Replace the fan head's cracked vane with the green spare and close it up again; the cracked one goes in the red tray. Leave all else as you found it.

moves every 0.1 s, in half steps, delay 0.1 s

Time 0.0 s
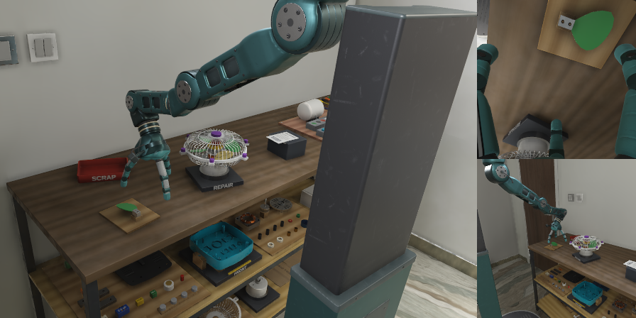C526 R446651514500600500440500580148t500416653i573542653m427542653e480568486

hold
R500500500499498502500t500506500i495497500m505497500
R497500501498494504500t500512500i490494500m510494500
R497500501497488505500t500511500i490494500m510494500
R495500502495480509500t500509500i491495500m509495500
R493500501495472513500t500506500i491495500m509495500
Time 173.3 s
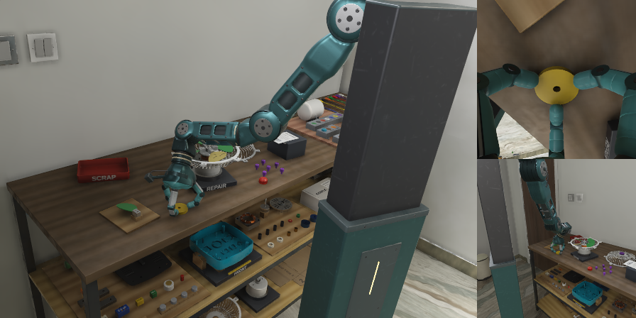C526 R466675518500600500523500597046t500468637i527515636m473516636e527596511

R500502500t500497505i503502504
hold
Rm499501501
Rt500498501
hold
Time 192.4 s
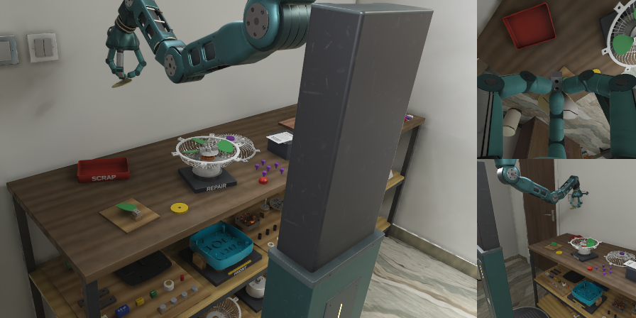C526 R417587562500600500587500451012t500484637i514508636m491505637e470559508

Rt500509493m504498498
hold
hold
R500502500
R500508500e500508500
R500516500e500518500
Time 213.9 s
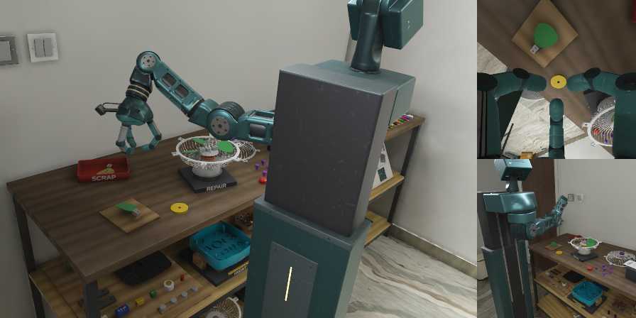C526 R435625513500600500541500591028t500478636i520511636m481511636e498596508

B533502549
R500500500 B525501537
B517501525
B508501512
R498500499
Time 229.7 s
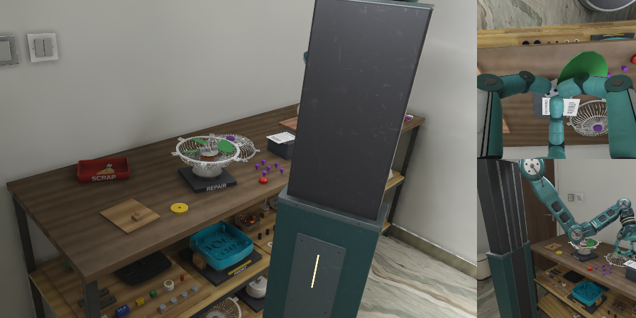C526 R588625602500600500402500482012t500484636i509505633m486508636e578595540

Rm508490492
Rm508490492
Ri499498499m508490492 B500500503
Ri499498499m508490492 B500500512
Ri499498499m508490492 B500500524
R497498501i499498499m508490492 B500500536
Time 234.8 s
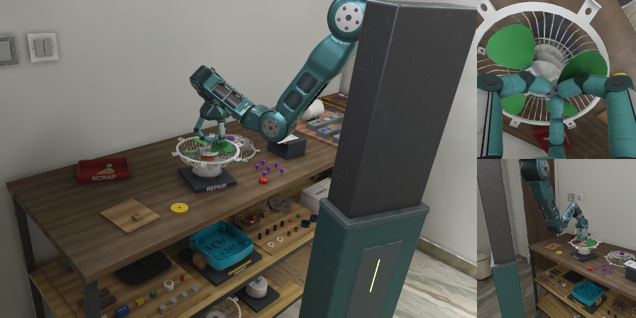C526 R488637563501600501448502415012t500484636i509505633m486508636e533598515

R496522500503500499500i499497498m508490492
R498518499i499497498m508490492
R500514500i499497498m508490492
R500514500i499497498m508490492
R500512500i499497498m508490492
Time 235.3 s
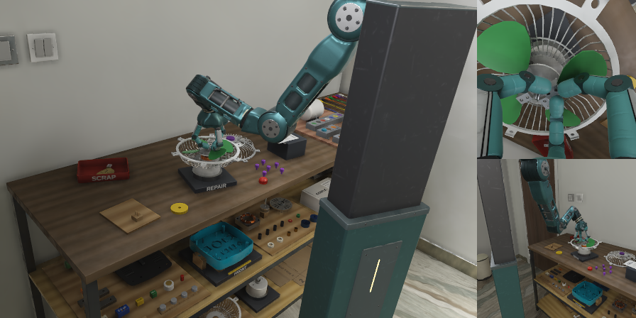C526 R487643562503600503447504415012t500484636i510505633m486508636e533598514

R500512500i499497498m508490492
R500510500i499497499m508490492
Ri499497499m508490492
Ri499496498m508490492
R500502500i499496498m508490492
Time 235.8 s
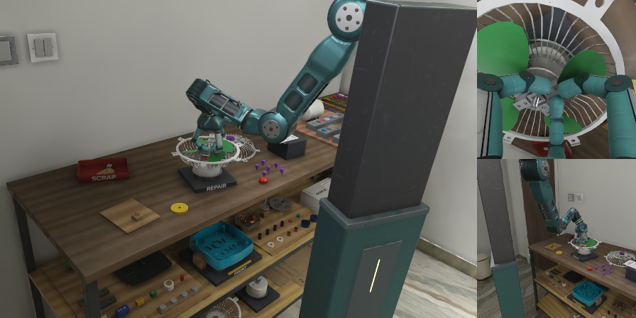C526 R487645562503600503447504415012t500484636i510506634m486508636e534598514

Ri499496498m508490492
Ri499496498m508490492
Rt500507495i499497499m507493494
Rt500503498i500499499m503497498
Rt500499500i501500500m499500500
Ri501501500
Rt500498500i502501500m498501500
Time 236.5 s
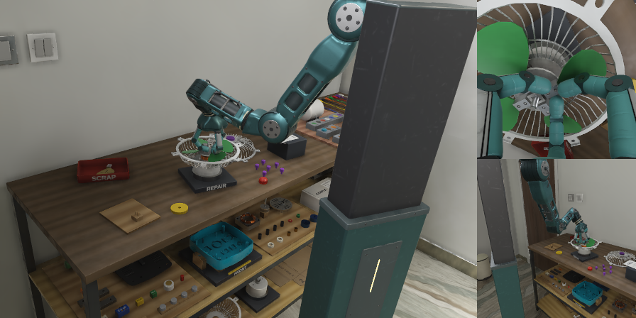C526 R487646562502600503447504415013t500483636i510506633m486508636e534598514

Rt500497500i503502500m497502500
Rt500495500i506503501m495503500
Ri507504502m495503501
Ri506503502m498501500
Ri504502502m500500501
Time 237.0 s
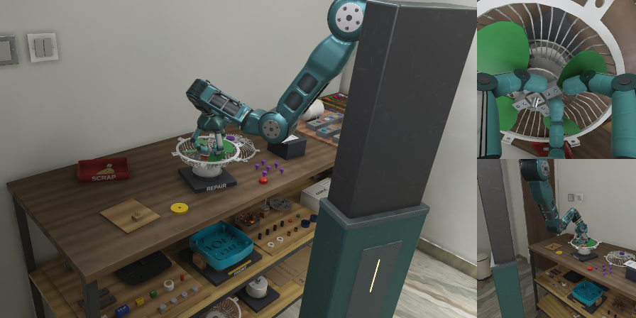C526 R487646562503600503447504415025t500478636i516509635m481511636e534598514

hold
hold
R500498500
hold
R500498500
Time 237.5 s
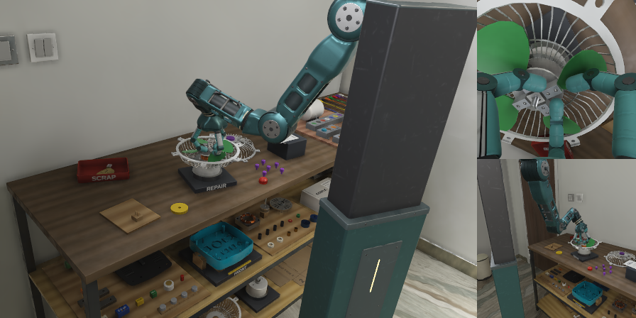C526 R487646562503600503447504415027t500478636i519511636m481511637e534598514

R500498500
R500496500
hold
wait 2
R500496500t500495501i505503501m496503500
R500488500t500490501i509505501m491505500
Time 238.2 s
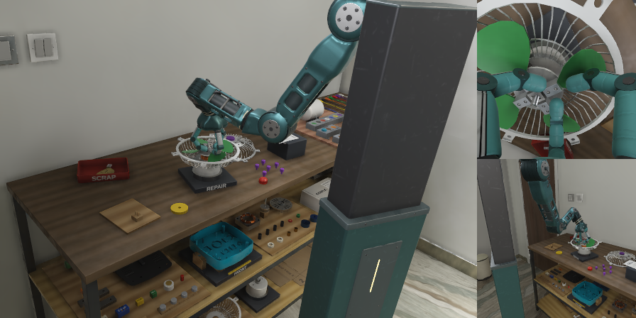C526 R487645562503600503447504415027t500478636i519511636m481511637e534598514

R500476500t500489503i511506504m489506503
R500466500
R498456499501504503500
R495450497502508510500m498501501
R488454494503516526500
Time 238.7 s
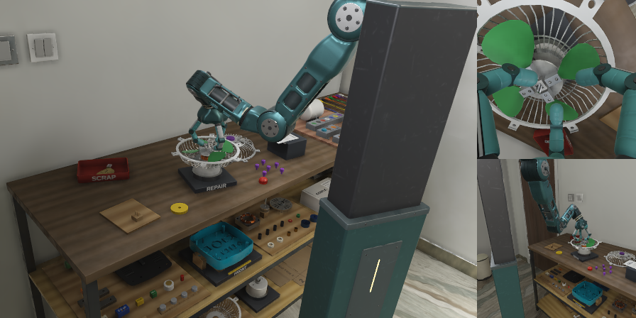C526 R487638562502600503446504416052t500466639i530517640m470517640e533598515

R481466488503528542500
R478484482502542557500t500499501
R474496476499552569500
R476498468493558571500
R476496463485562569500
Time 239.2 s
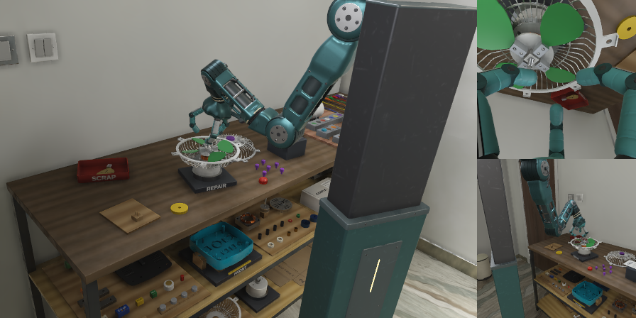C526 R481630559462592510427477435053t500465640i530517640m470518640e541602511

R473494460477566562500
R475492456470568559500
R476492454462568553500
R476496454455568544500
R474498453448570536500
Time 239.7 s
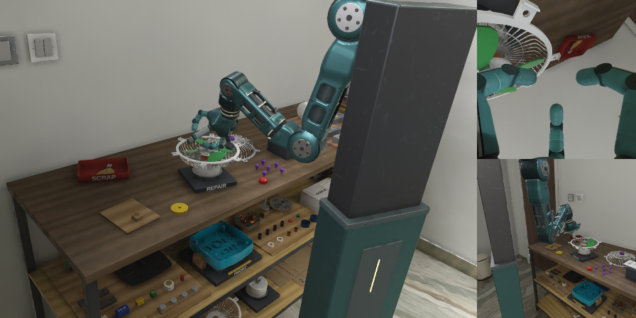C526 R474628548429565527431428493053t500465640i530517640m470518640e555606502

R476500454445570528500
R475502456441570519500
R475504456436570510500
R478508455435568500500
R478508455435566491500
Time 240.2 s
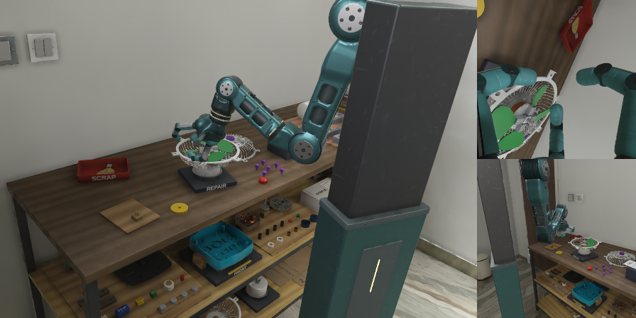C526 R467628535437568539468432566053t500465640i530517640m470518640e553606502

R482506457436564481500
R485504459436562472500
R492506462439556465500
R497512467447548462500
R501532476459534466500
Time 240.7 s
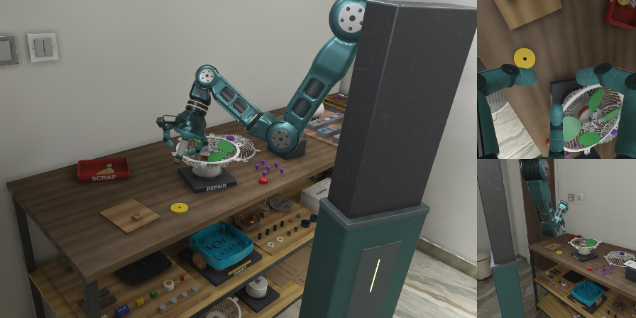C526 R464631523474595519510483598053t500465640i530517640m470518640e537601508

R504554484473522473500
R503578490486510484500
R502594496496500491500
R503596499498496495500
R500586500499496497500
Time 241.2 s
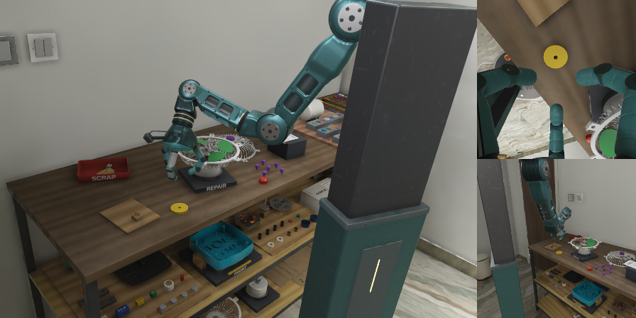C526 R465647518498600500526500597053t500465640i530517640m470518640e531598510

R499562502501498498500
R499538502
R500516500
R500506500
hold
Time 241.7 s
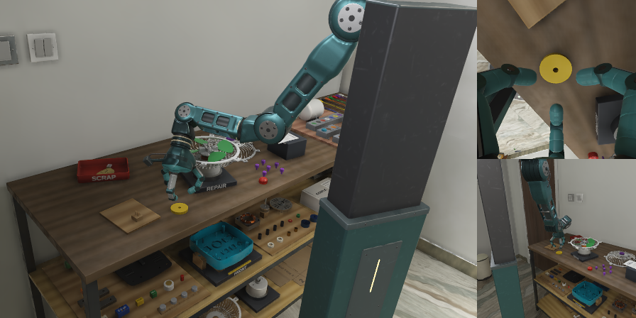C526 R465662519500600500524500597053t500465640i530517640m470518640e530597511

hold
hold
R501512498
R503526499
R503540499
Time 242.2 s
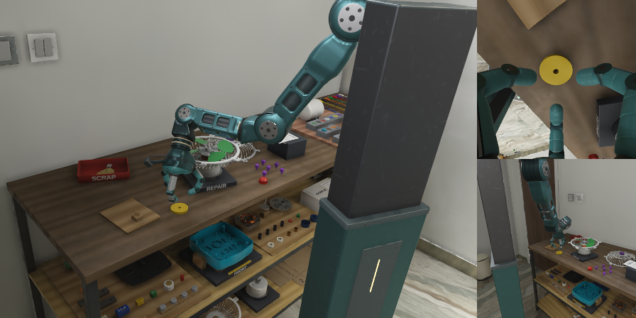C526 R465664518500600500524500597053t500465640i530517640m470518640e530597511

R502548501
R502544501
R502532501
R501520498
R500510500
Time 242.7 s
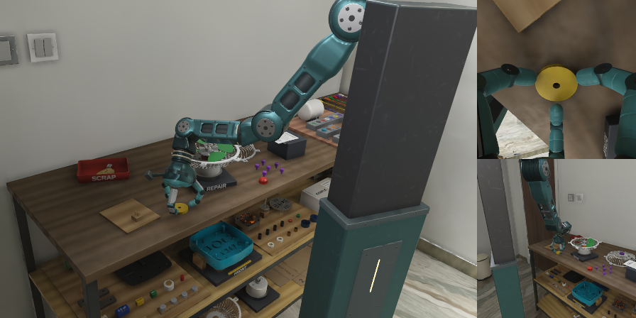C526 R466674518500600500524500597053t500465640i530517640m470518640e528596512

R500504500
R500504500
hold
hold
hold
Rt500505496i496498496m505497496
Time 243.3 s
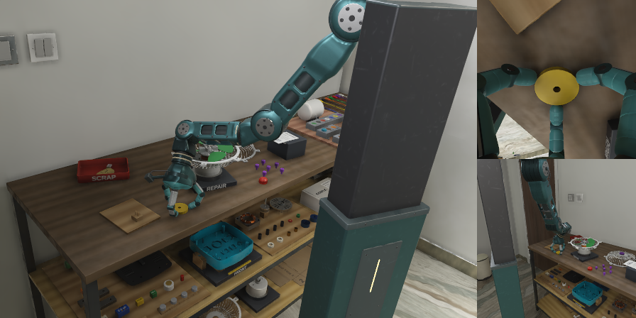C526 R466675518500600501524500597053t500465640i530517640m470518640e528596512

hold
Ri496498497m504498497
Rt500500501i501500500m499501500
Ri497499499m502499499
Rt500500502i496498499m504498499
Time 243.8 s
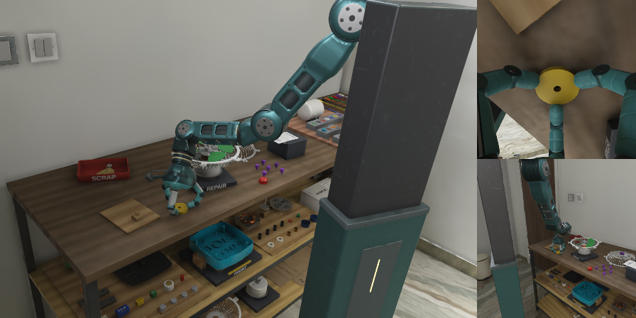C526 R466675518500600501524500597046t500469637i528516637m473516637e528596512

Rt500502499i495497497m505497497
Rt500503497
Ri495497498m505497497
Rt500504497i494497498m506496497
hold
R500498500t500505497i493496497m507495496
